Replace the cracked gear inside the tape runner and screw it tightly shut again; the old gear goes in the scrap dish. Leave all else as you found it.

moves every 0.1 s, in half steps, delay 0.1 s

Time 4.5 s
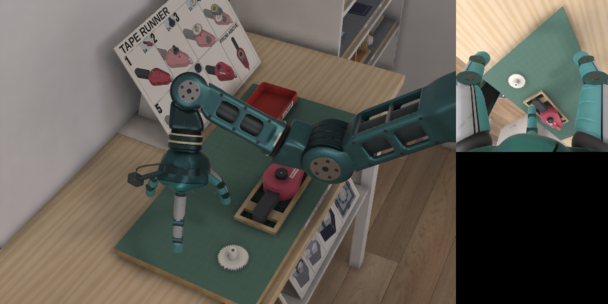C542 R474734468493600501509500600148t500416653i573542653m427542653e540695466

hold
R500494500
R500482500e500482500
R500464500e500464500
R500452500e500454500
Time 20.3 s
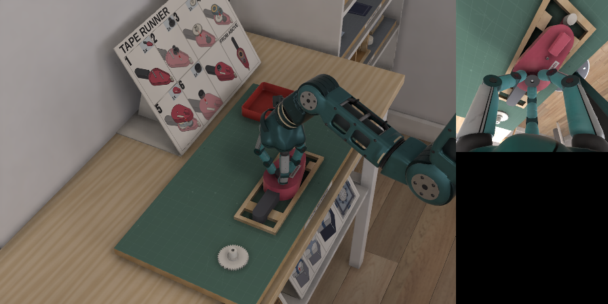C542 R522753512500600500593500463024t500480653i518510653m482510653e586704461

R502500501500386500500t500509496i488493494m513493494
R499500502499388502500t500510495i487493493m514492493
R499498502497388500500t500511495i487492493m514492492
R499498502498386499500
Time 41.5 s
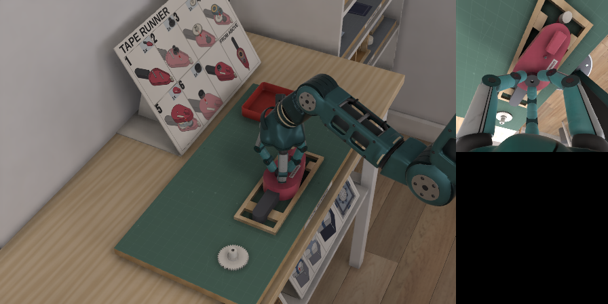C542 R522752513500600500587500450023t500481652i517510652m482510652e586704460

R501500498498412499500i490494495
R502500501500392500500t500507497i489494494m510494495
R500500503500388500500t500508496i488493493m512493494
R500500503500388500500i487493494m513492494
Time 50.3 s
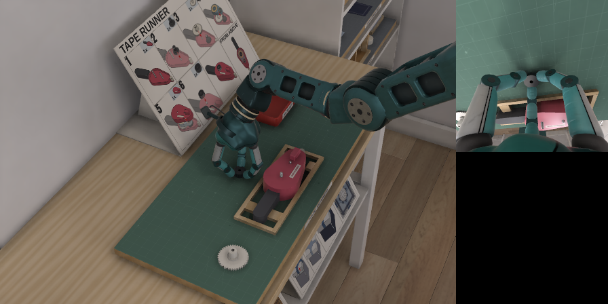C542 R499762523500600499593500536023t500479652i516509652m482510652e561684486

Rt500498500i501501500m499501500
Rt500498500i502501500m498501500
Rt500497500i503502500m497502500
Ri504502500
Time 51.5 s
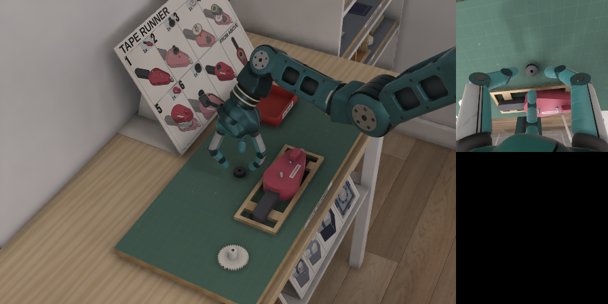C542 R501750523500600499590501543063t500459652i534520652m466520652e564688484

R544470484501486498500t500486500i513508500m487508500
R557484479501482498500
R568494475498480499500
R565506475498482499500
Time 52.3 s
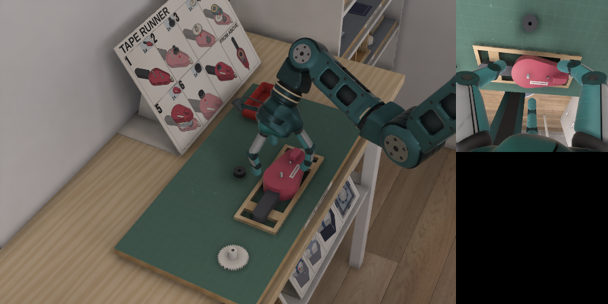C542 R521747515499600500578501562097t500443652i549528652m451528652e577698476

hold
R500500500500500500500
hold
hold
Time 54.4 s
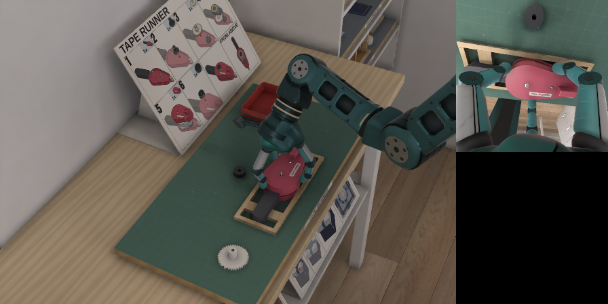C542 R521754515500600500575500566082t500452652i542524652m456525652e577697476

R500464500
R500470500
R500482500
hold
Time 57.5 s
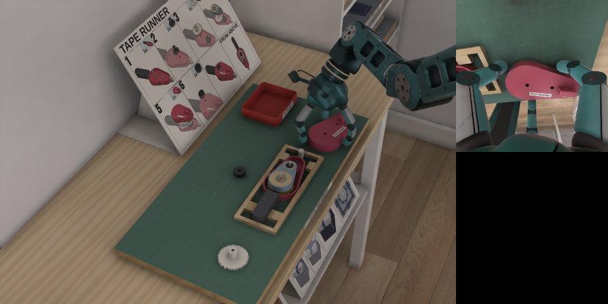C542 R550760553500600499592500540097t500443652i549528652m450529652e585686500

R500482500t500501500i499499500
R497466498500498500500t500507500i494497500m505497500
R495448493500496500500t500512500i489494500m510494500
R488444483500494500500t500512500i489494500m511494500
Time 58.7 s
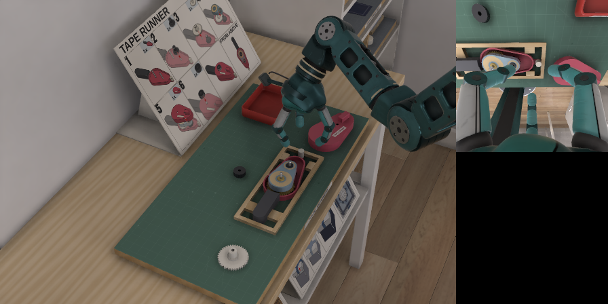C542 R532744529501600500585499553064t500459652i534520652m465520652e580695483

R454514436499490502500t500498501
R469518455
R485520478500496500500
R493514492
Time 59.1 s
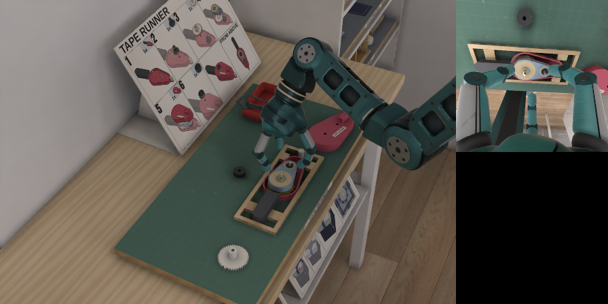C542 R522747515500600500581500558067t500458653i536521652m464521652e578698475

hold
hold
R500502500
R500510500
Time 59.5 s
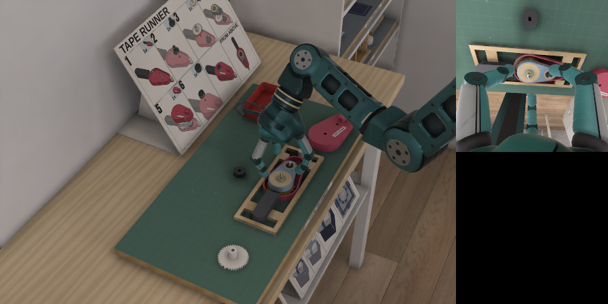C542 R521749514500600500581500559067t500458653i536521652m463521652e578698475

R500520500
R500530500
R500538500t500503500i498499501m502499501
R500536500t500509500i493496501m507496501
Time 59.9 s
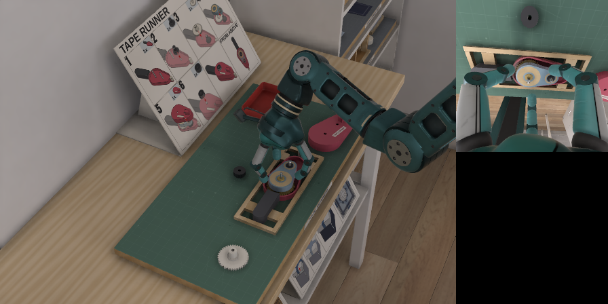C542 R521755514500600500581500559067t500458653i536521652m463521652e578698474

R500526500499498502500t500511500i490494500m510494500
R501512498t500504499i495497499m505497499
R502504501500500500500t500505498i493496497m509495497
Rt500508497i490494496m512493496
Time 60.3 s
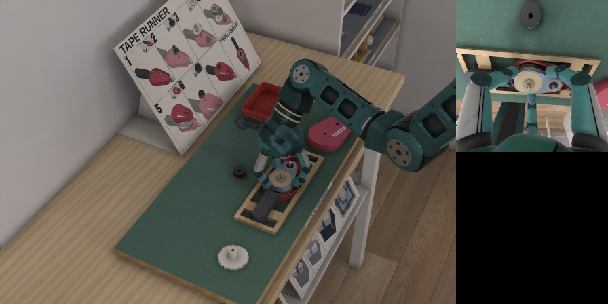C542 R522758514500600500580500560055t500465652i531518652m468519653e578698475

R500502500
Ri491495497
R500500500500498500500t500507498
R501498498500494500500
R501492498500492500500
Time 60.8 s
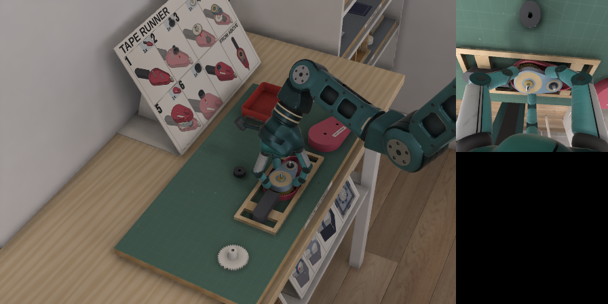C542 R522758514500600499580500560054t500465652i530517652m468519652e578698475

R500482500
R499470502
R500462500
R500466500
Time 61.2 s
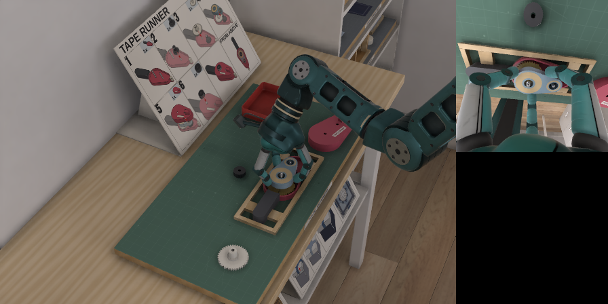C542 R522754514500600500578500563054t500465652i530517652m468519653e578698475

R500474500500498500500
R500486500
R500494500500500500500
hold
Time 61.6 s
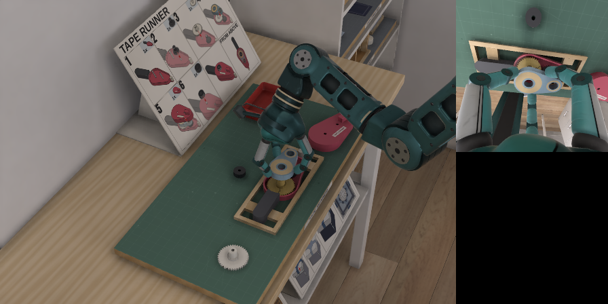C542 R522749514500600500577500563054t500465652i530517652m468519653e578698475

R500500500
R498500499
R493494499500504500500
R482490496500508500500
R463490491500514500500
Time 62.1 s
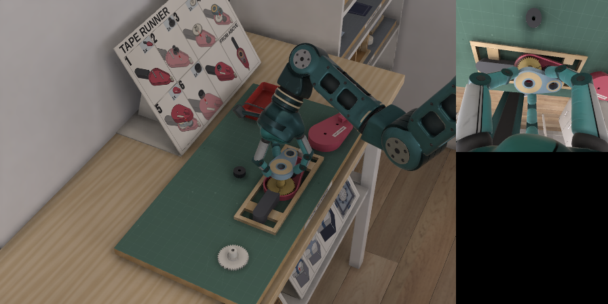C542 R521748514500600499579500562054t500465652i530517652m468519653e577698475

R442490487500520500500
R422494482500528500500
R409496479500532500500
R406502477500534500500i491496498m511492496
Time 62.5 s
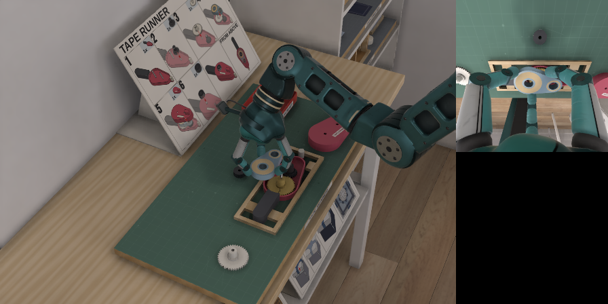C542 R509747511500600499586500550054t500465652i530517652m468519653e572696475

R408506478499532502500
R421514481499530502500i491496498m511492496
R436524485499526502500i491496497m511492496
R457534489502520501500i491496497m511492496
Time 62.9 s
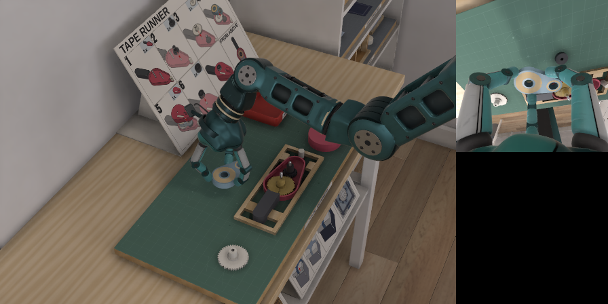C542 R488749506501600498597500526054t500465652i530517652m468519652e559689475

R475540496502516501500i491496497m511492496
R490544497499512502500i491496498m511492497
R497544500i491496498m511492497
R502534501502502501500i491496498m511492497
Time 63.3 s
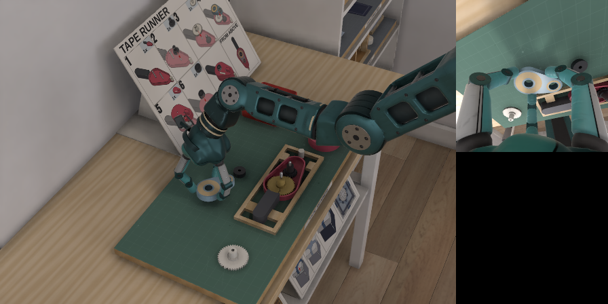C542 R483758505501600497599500515054t500465652i530517652m468519652e555686475

R502520501t500505498i493497498m508494497
R500510500t500502499i498499499m503498499
R500504500500498500500t500499500i501500500m499500500
Rt500499500i501501500
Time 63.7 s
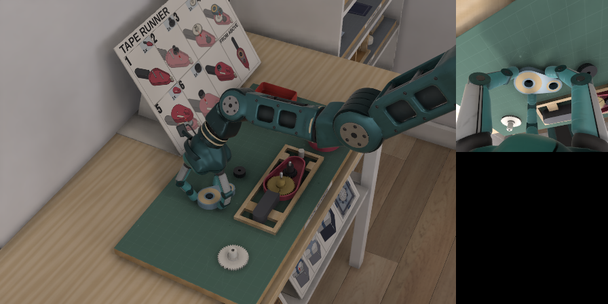C542 R484762505500600498599500515056t500465652i530518652m467519652e555686475

Rt500498500i502501500m499501500
R500500500t500497500i502501500m498501500
Rt500495500i504503500m496502500
Rm497502500
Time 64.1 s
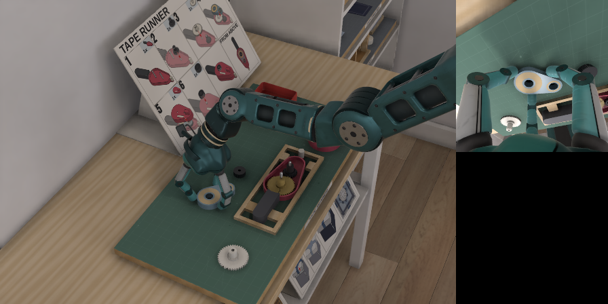C542 R484762505500600498599500515060t500463652i532519652m465520652e555686475

R500498500i503502500m499501500
R500488500t500498500
R500474500t500502500i498499500m502499500
R506454499500506500500t500508500i493496500m507496500
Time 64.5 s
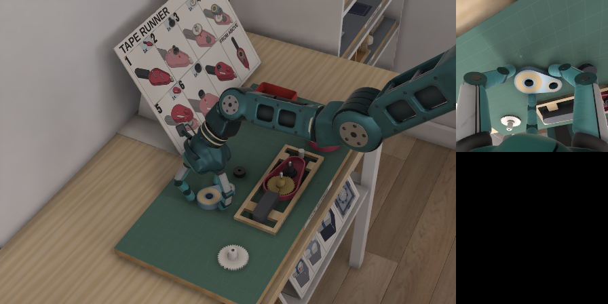C542 R483760505500600498599500515067t500458652i536521652m463521652e555687475

R514438501500512500500t500511500i490494500m510494500
R529440505500514500500t500511500i490494500m510494500
R547452509501514498500t500511500i490494500m510494500
R570468512501518498500t500511501i491495500m510494500
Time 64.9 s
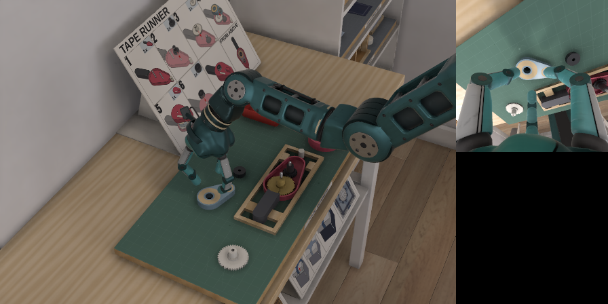C542 R488748506499600498600501507043t500471652i526515652m473515653e562692472

R589480517501520498500t500502500i496498499m504498499
R602492519501522498500t500500501i499500500m501499500
R605500519500524497500t500501500i500500501m501500500
R594510516500522497500t500506499i496497499m505497499
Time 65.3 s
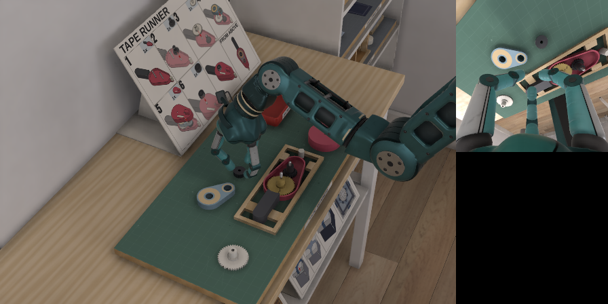C542 R507744509499600500600501492031t500476653i520512652m479512652e577700467

R578518514501518498500t500503500i499499500m502499500
R549522508501512498500t500502499i498499499m501499499
R523520506500506500500t500504498i495497498m505497498
R508512503t500499501i499500501m501500501
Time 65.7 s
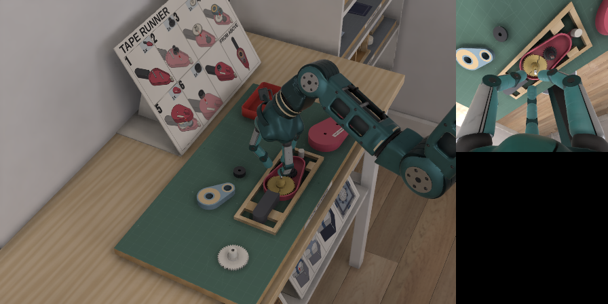C542 R521747512500600500598500480024t500480652i518510652m482510652e584703463

Rt500498501
hold
hold
R500510500501502498500
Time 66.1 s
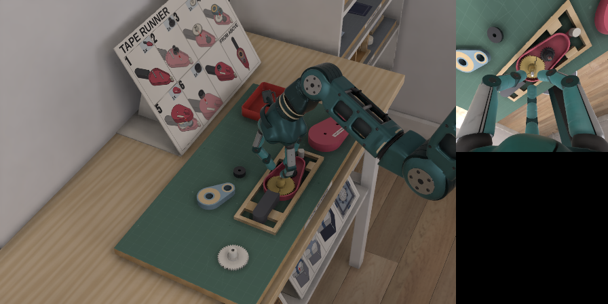C542 R522748512500600500598500480024t500480652i517510653m483510653e585703463

R500522500
R500532500
R500538500t500503500i497498500m503498500
R500534500t500505500i495497500m505497500
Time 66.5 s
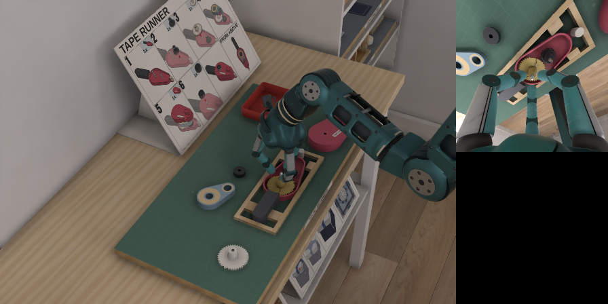C542 R522754512500600500598500479024t500480652i517510653m483510653e586704462

R500526500t500505500i495497500m505497500
R500514500t500505500i495497499m505497499
Rt500505500i495497499m505497499
Rt500501500i498499499m502499499
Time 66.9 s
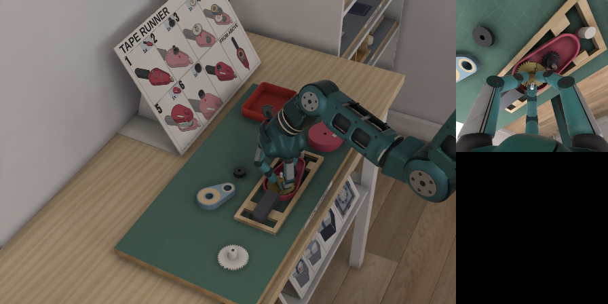C542 R522758512500600500598500479013t500485653i513507653m487507653e586704462

Rt500503498i494496497m506496497
R500500500t500507496i489494494m510494494
R500494500t500509495i488493493m512493493
R499484502t500508496
R499476502
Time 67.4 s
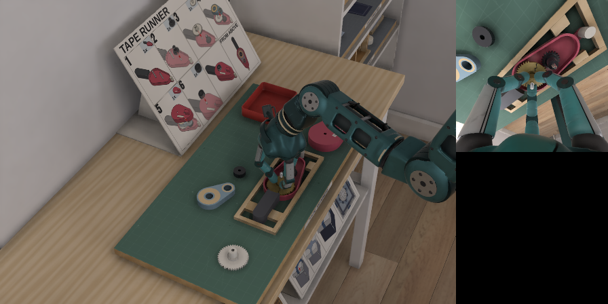C542 R522758512500600500598500479010t500486652i512507652m488507652e586704462

R500470500
R500464500
R500460500
R500466500
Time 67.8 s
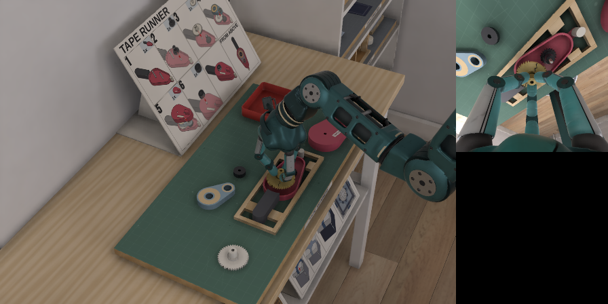C542 R522751512500600501598500479010t500486652i512507652m489507652e585704463

R500476500
hold
hold
R500500500498500499500
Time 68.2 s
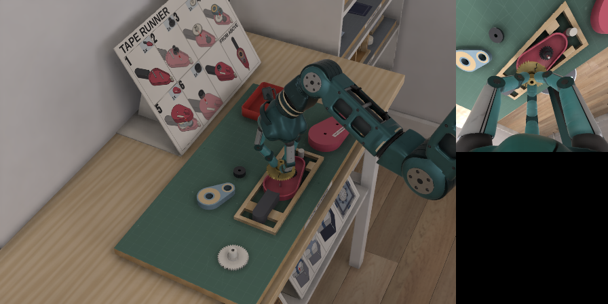C542 R522746512500600501598500479010t500486652i512507652m489507652e585703463

hold
hold
R499494507502502501500
R498488519503504502500
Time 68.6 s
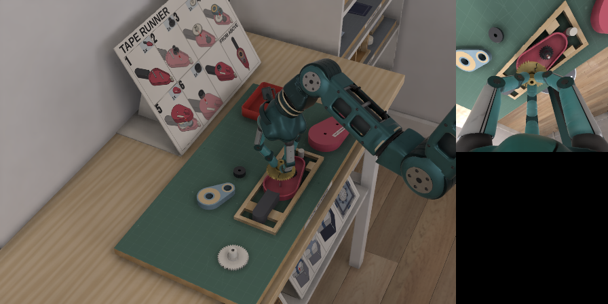C542 R522746512501600500598499479010t500486652i512507652m489507652e585703463

R499486543503510505500
R498488567503514505500
R496492589505518507500
R496496602508520506500
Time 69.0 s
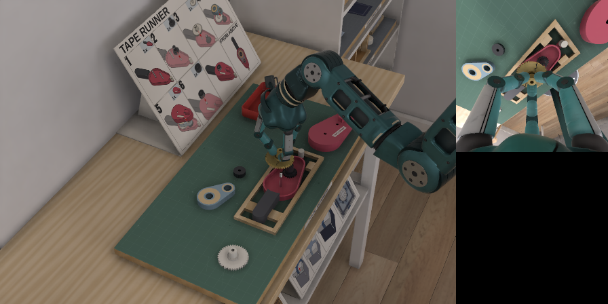C542 R521744523497600503596503471010t500486652i512507652m489507652e582701470

R497498607509522507500
R495500606510522510500
R495500606510522510500
R497500607509522507500
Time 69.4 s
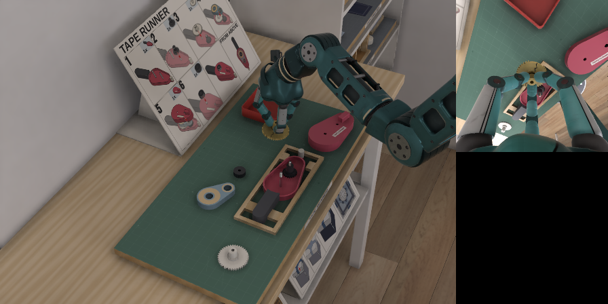C542 R520744546492599509589511456010t500486652i512507652m489507652e578695482

R495500606509522507500
R496504602509522507500
R497512584509518507500
R496518566508514506500
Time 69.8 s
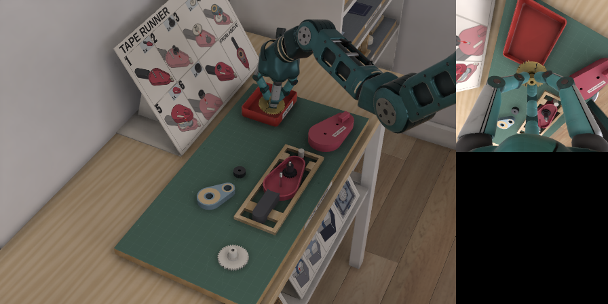C542 R520744569489598516580518443010t500486652i512507652m489507652e574686494

R498522542506510505500
R499520520505506504500
R499514504
hold
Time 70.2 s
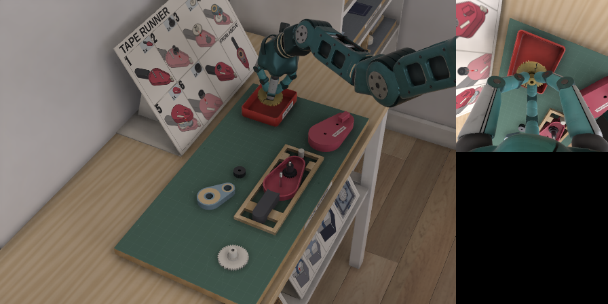C542 R519748577487597520576522439010t500486652i512507652m489507652e572681499

hold
hold
hold
R498508499t500508496m510494495
R500518497
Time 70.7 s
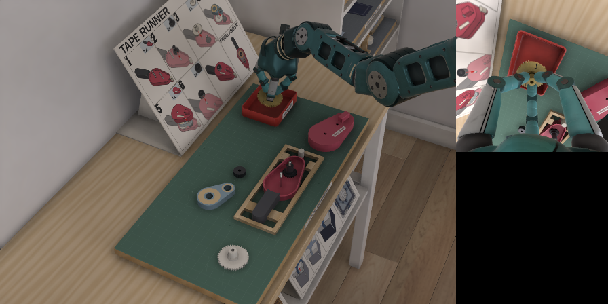C542 R519749577487597520576523439010t500486652i512507652m489507652e572681499

R497528498
R498534499
R498528499
R500520500t500506497i492495496m508495496
